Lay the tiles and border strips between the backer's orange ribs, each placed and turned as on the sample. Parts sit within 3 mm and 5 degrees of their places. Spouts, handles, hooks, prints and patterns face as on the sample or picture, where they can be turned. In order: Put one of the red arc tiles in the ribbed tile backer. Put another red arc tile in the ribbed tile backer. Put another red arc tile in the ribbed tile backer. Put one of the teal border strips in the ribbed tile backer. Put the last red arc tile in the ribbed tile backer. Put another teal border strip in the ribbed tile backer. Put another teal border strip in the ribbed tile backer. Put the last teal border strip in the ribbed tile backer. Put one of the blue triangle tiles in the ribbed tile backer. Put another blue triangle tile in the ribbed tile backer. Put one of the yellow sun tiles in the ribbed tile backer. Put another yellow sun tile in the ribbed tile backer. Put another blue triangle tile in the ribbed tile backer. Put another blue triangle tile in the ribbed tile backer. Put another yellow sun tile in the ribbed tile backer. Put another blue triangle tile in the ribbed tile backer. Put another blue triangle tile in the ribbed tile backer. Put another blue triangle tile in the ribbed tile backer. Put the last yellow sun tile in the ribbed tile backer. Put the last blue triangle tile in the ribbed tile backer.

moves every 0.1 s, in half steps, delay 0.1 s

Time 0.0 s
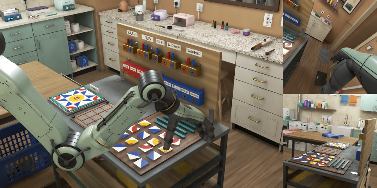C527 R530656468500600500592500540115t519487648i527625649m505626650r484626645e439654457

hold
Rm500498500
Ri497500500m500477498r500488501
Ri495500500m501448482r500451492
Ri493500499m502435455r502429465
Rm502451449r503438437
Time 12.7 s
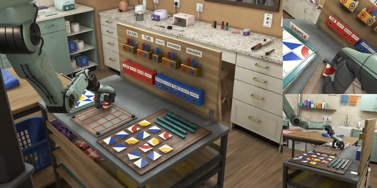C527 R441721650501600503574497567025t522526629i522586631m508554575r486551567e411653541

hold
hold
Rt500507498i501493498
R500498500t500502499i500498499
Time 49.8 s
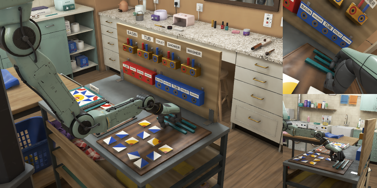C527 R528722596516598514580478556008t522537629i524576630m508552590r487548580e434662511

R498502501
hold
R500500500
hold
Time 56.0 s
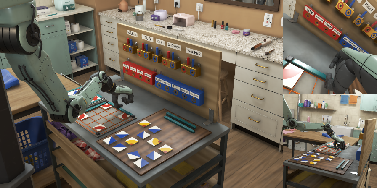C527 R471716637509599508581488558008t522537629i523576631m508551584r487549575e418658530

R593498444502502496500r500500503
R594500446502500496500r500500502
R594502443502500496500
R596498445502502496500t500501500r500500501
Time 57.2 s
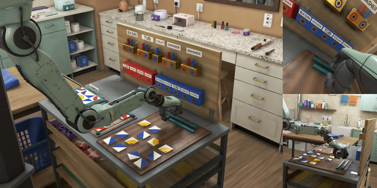C527 R532716602515598513580480556008t522537629i523576631m508553589r487549580e437659516

R532522483
R514530492
R503532498
R500522500
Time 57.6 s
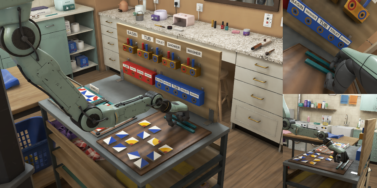C527 R538722598516598514581479555008t522537629i523576631m508553589r487549580e442657516

R498506501502500499500
R498500501
hold
hold
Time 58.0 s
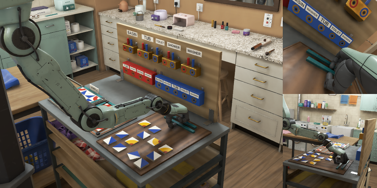C527 R538723598517598514580478555008t522537629i523576631m508553589r487549580e442657516

Ri500498500
Rt500504500i501495500
Ri501495500
Ri501494500
Rt500498499i500499499
Rt501502498i501496498m500500499r500500499
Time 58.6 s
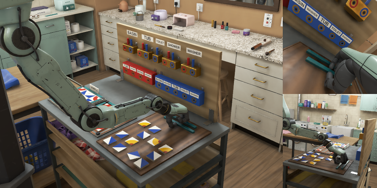C527 R538723598517598514580478555003t522540629i524571632m508553589r487549580e442657516

Rt501507496i501493496m500500496r500500496
Rt502511495i502490495
Rm500500496r500500496
Rt501512495i501490495m500500496r500500497
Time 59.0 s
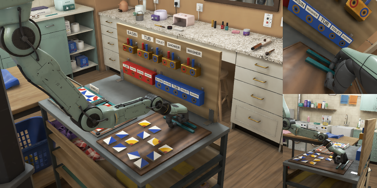C527 R538723598517598514580478555003t522539628i525570630m508553586r487549576e442657516

Ri501490495m500500496r500500497
R500496500m500500496r500500497
R500490500m500500496r500501497
R500480500
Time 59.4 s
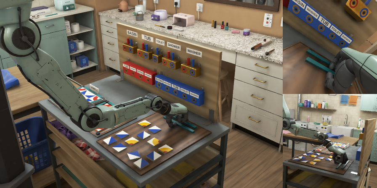C527 R538723598517598514580478555002t522540629i524570631m508553581r487549572e442657516

R497472500m500500497r500501497
R483472500
R462476502498500501500m500501497r500501497
R435480505
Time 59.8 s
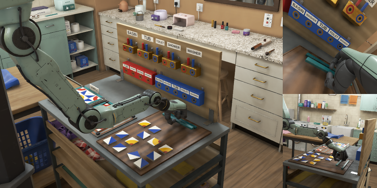C527 R535718598517598514580478555002t522540629i524570631m508553577r487550569e440658514

R415482504498498501500
R400490504r500501499
R397496507498500504500
R394502506498500504500
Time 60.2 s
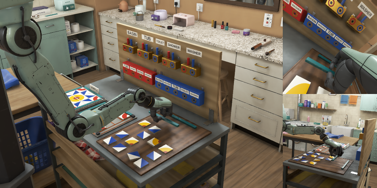C527 R516714599516598513580479556003t522540629i524570631m508554576r487551567e428664509

R396502505
R396502505498498504500
R394500506
R394500506498498504500
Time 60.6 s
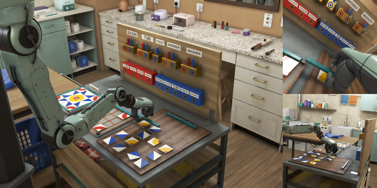C527 R493714600514598512580482557003t522540629i524570631m508554576r487551567e417667502

R397502507
R395502508498500504500
R394500506498500504500
R396500505498498504500
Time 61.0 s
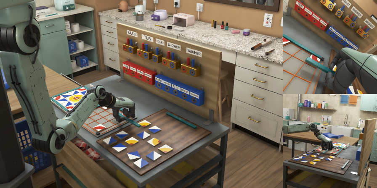C527 R470715602513599511581483557003t522540629i524570631m508554576r487551567e409669496

R395500508498498504500
R395500508498498504500
R395502508498498504500
R394502506498498504500
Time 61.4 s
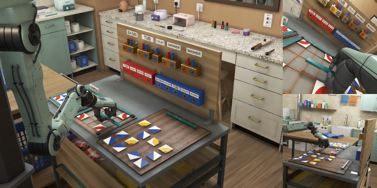C527 R447714603511599510580485558003t522540629i524570631m508554576r487551567e406669492

R396500505498498504500
R407502504
R421504507498500504500
R443510506
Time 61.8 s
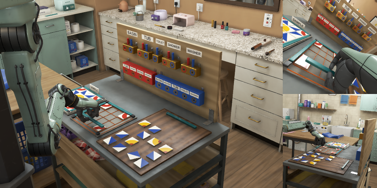C527 R426715604510599509580487558003t522540629i524570631m508554576r487551567e404669491

R463516504
R484516502
R496508501498498501500
R500502500
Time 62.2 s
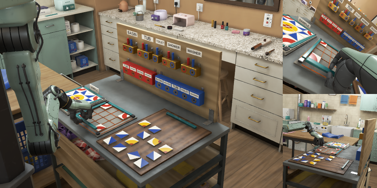C527 R419718604509599508580488558003t522540629i524570631m508554576r487551567e403669493

R500502500
hold
hold
hold
R501516502501502502500
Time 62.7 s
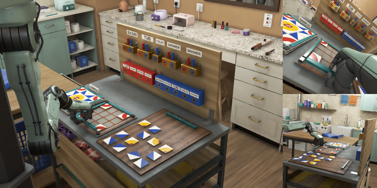C527 R419718604508599508580489559003t522540629i524570631m508554576r487551567e403669493

R501530502
R501522502500502500500
R501508502
R500502500
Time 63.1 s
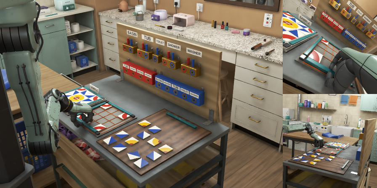C527 R419722605508599508581489558003t522540629i524570631m508554576r487551567e403669494

hold
hold
hold
R500498500t501506497i501495498
R500496500t500501500i500499500
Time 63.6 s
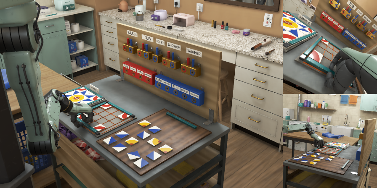C527 R419723605508599508581489558003t522540629i524570631m508554576r487551567e403669494

R500494500t500499500i500501500
R500490500
R500486500t500498500i500502500
R503482500
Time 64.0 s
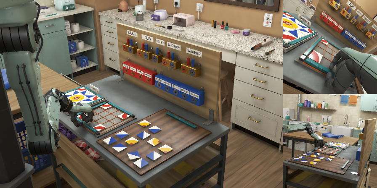C527 R419721605508599508581489558004t522539629i524571631m508554576r487551567e403669494

R519480499498500501500t500497500i499505500m500499504r500499504
R539478500t500499500m500499507r500499506
R566480503m500500507r500499507
R588484504498500501500m500500507r500499507
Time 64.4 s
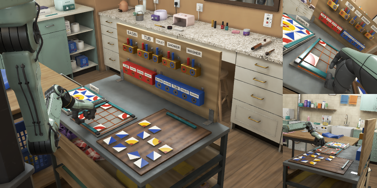C527 R423717605508599507581490558008t522537629i524575631m508553579r487550570e404669494

R603490503m500500507r500499506
R607496503498500501500r500498505
R607500503m500500504r500499503
R607500503500500500500
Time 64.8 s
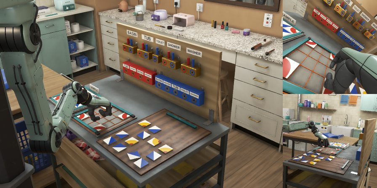C527 R444715605506600506581492558008t522537629i523576631m508553588r487549578e406669496

R607500503
R607500503497498500500
R607500503
R607500503500500500500
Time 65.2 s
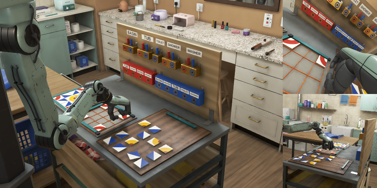C527 R468715606505600505580493559008t522537629i523576631m508553589r487548580e411668502

R607500503500500500500
R607498503
R607498503497500500500
R607500503
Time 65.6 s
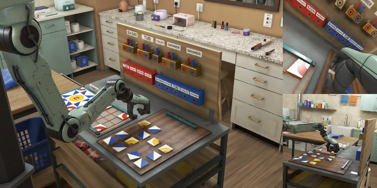C527 R492715606504600504580494560008t522537629i523576631m508553589r487548580e421665510

R608500504498500501500
R607500503
R606498504500500500500
R603500503
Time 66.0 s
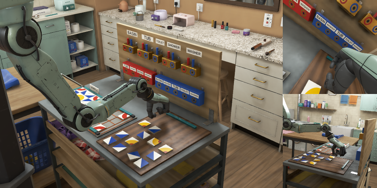C527 R515715607502600502580497560008t522537629i523576631m508553589r487548580e435658519

R593508503499500498500
R578518503497500500500
R556524502
R536524502
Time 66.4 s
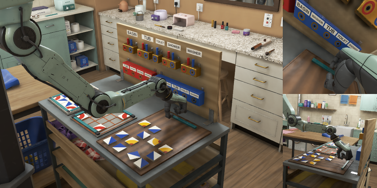C527 R536717607501600501580498560008t522537629i523576631m508553589r487548580e451648527

R514528502
R502526503
R498518501
R498504501
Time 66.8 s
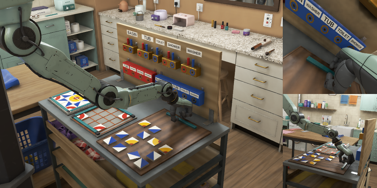C527 R541723607502600501580498560008t522537629i523576631m508553589r487548580e457642531

hold
hold
R500500500
hold
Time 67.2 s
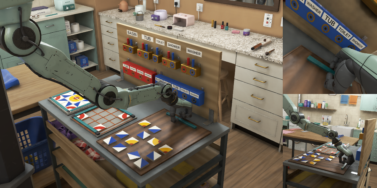C527 R541723608502600501580498560008t522537629i523576631m508553589r487548580e456643531

hold
Rt500501500i500498500
Rt501504500i501495500
Ri501495500
Rt500503500i500495500
Rt500498499i500499499
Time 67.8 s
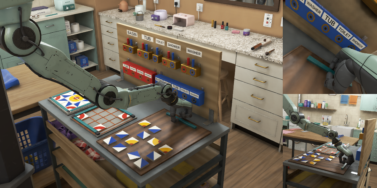C527 R541723608502600501580498560004t522540629i524573631m508553589r487548580e457642531

Rt500502498i500496498m500500499r500500499
Rt501507496i502493496m500499496r500500496
Rt501510495i502490495
Rm500500496r500500496
Rt501510496i502490495m500500496r500500497
